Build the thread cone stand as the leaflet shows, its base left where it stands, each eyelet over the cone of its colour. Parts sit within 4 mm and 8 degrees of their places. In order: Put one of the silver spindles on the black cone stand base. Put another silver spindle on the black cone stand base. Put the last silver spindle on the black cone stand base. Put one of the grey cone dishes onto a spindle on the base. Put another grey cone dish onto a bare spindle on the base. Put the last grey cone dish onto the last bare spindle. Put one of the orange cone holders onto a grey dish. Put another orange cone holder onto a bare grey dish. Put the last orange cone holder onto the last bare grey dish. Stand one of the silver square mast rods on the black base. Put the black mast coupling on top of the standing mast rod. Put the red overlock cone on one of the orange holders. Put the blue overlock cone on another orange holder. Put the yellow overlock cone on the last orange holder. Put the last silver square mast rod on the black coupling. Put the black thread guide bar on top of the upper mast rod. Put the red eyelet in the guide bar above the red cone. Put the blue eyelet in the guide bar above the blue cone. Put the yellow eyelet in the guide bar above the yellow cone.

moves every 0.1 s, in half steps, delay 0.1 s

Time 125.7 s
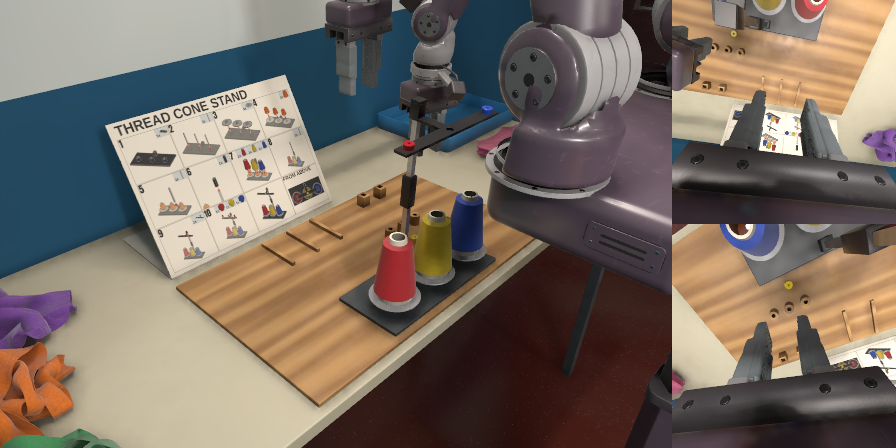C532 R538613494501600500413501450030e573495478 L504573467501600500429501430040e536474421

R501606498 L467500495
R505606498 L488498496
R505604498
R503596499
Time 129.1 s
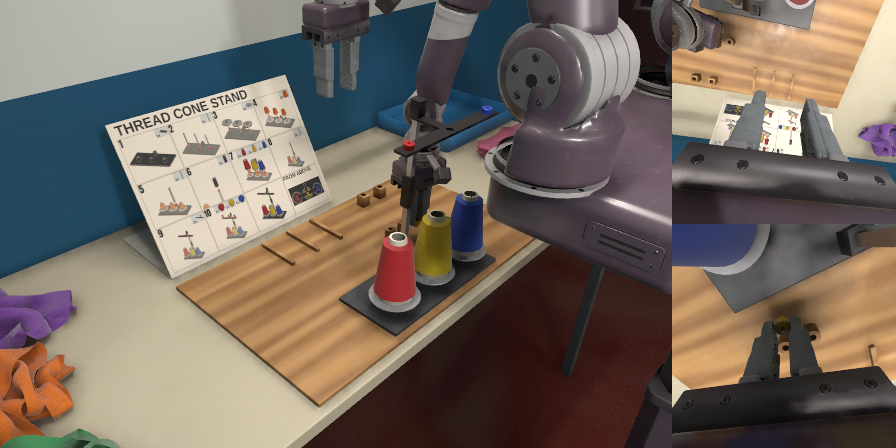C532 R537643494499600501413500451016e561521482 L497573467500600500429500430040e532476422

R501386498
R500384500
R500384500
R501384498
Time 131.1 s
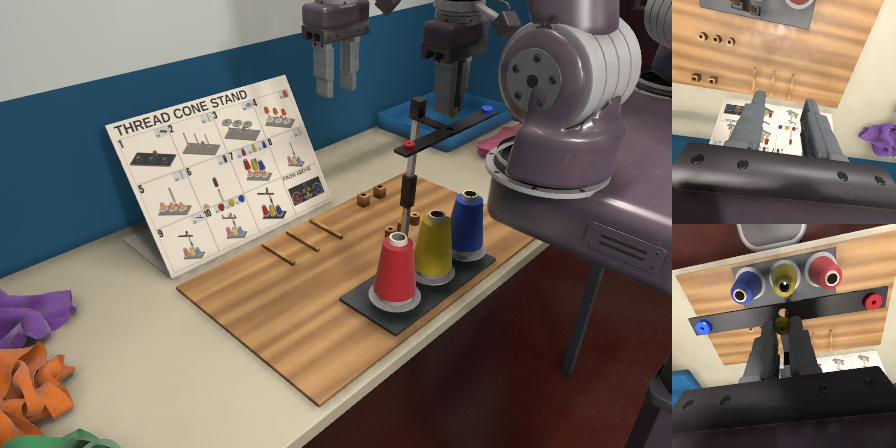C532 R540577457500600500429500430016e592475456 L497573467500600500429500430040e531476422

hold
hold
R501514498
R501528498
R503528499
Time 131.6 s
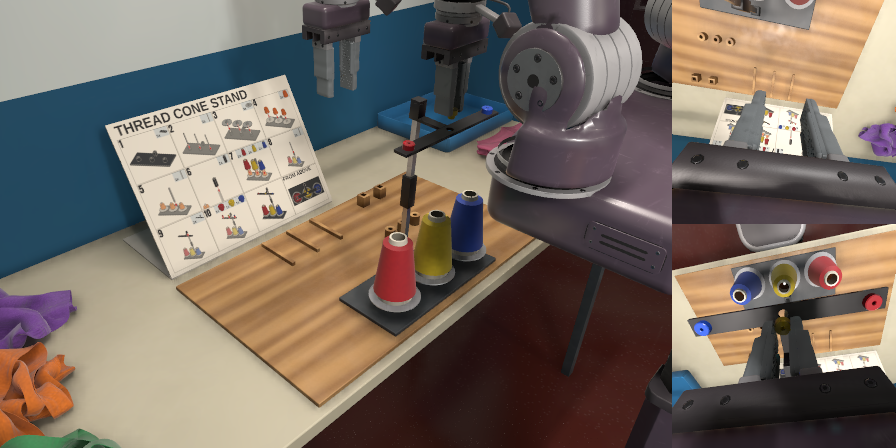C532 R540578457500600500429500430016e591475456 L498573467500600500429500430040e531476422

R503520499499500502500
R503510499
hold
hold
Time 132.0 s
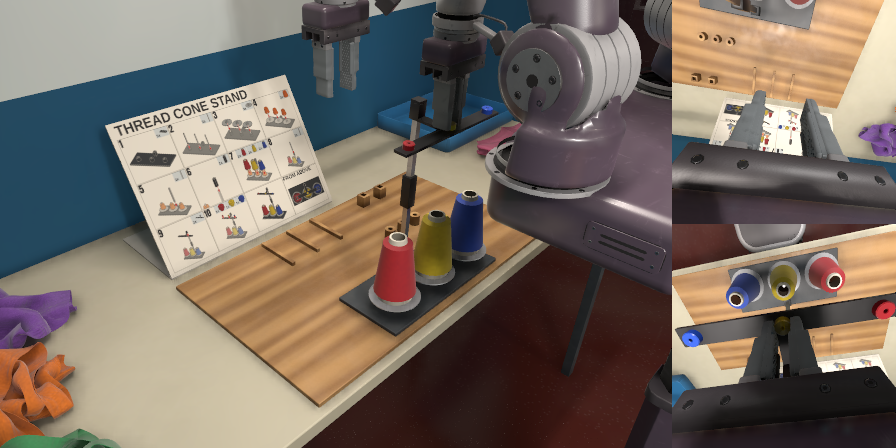C532 R540583457500600500429500430016e589477456 L497573467500600500429500430040e531476422

hold
R502498501500500500524
hold
hold
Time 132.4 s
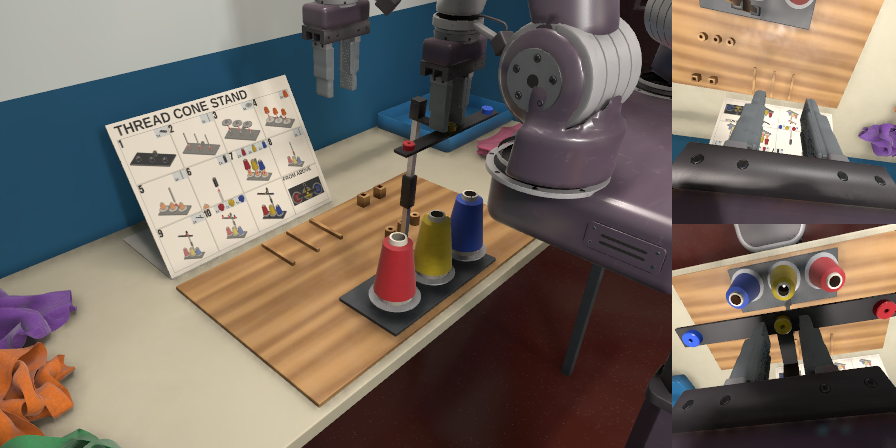C532 R540583457500600500429500430040e589477456 L497573467500600500429500430040e531476422

hold
R503488499
R504468502
R508452515
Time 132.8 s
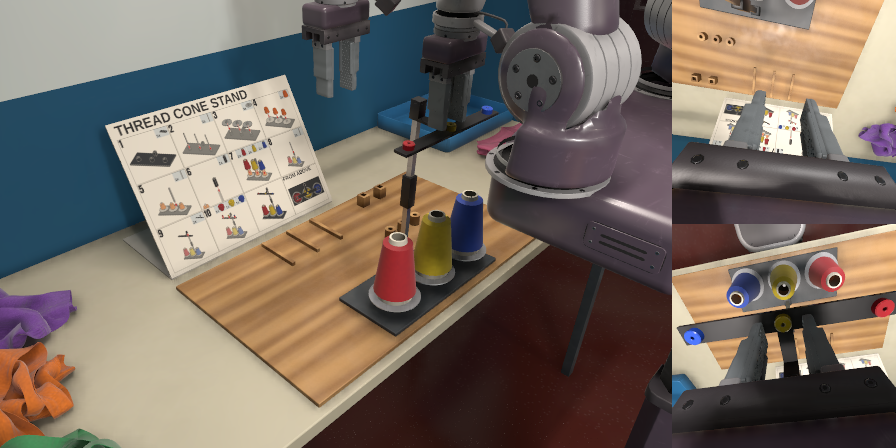C532 R540580458500600500429500430040e591476456 L497573467500600500429500430040e531476422

R516442539
R522448564
R527466580
R532486592
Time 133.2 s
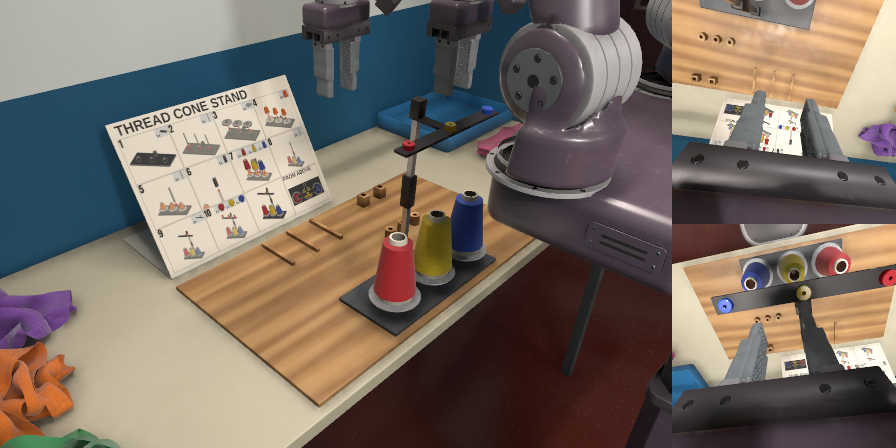C532 R544570470499600499429499430040e598471460 L498573467500600500429500430040e531476422

R532498597
R531506596
R532510594
R531512589
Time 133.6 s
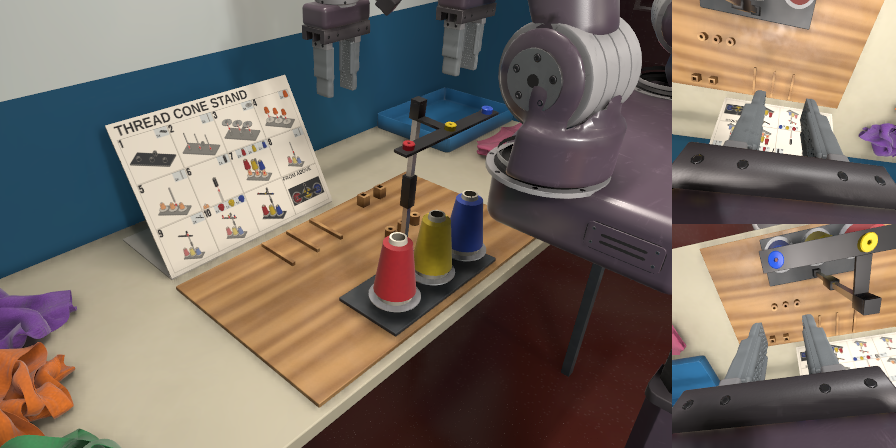C532 R550571490500600499429499430040e600472466 L498573467500600500429500430040e531476422

R530510584
R523508570
R518506549
R510504529
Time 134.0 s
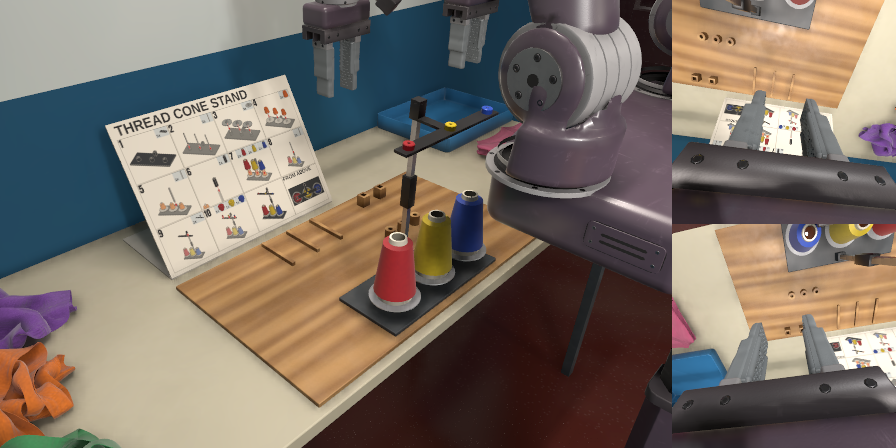C532 R555573504500600499429499430040e600473472 L498573467500600500429500430040e531476422

R505502512
hold
hold
R501498498
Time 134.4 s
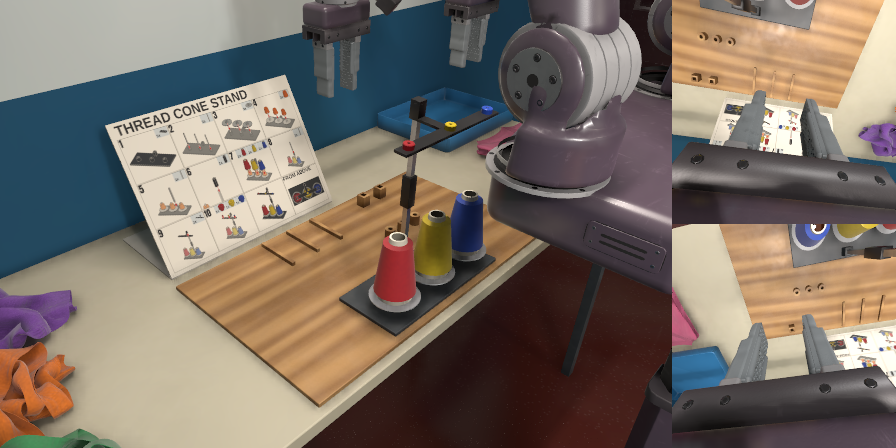C532 R556573507500600500429500430040e599473473 L498573467500600500429500430040e531476422

hold
hold
hold
hold
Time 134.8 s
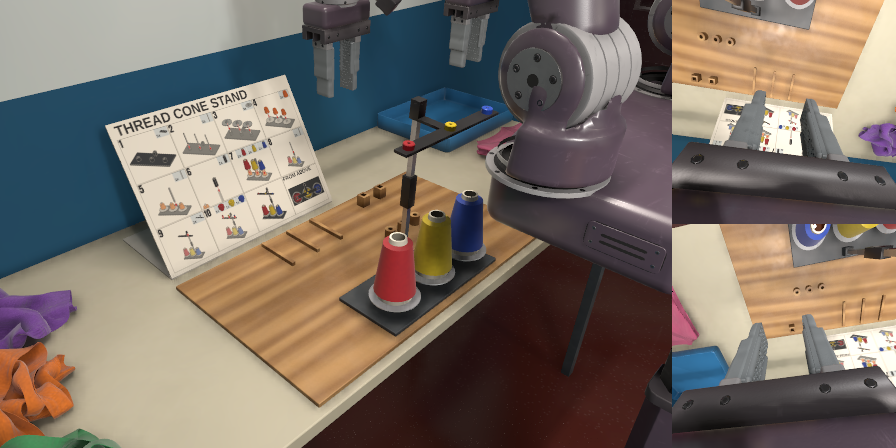C532 R556573507500600500429500430040e599473473 L498573467500600500429500430040e531476422

hold
hold
hold
hold
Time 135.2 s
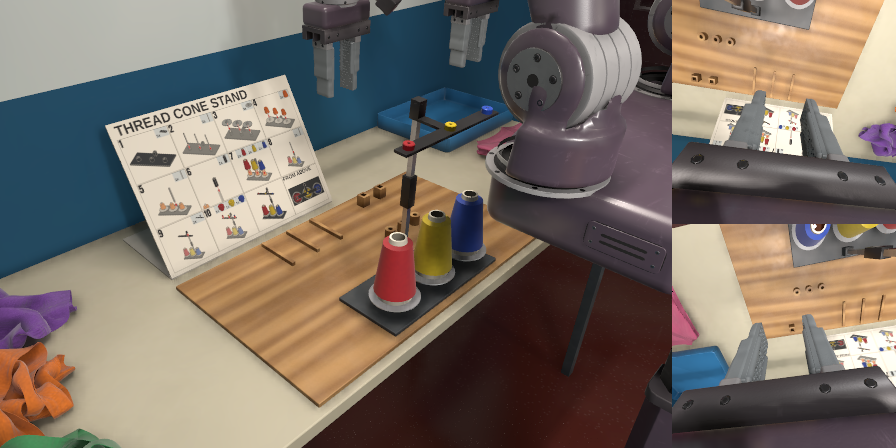C532 R556573507500600500429500430040e599473473 L498573467500600500429500430040e531476422

done
